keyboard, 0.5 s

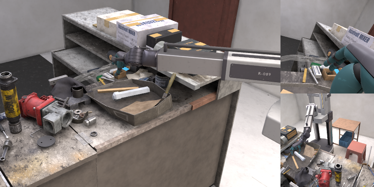R -96 693 1450, -35 89 30, -12 -36 92, 60, tips 15 10 122, 24 85 123, 7 85 123, -8 32 79, -18 32 70. Camera 850, 2 50 87, 100 -4 0

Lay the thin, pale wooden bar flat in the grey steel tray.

esc
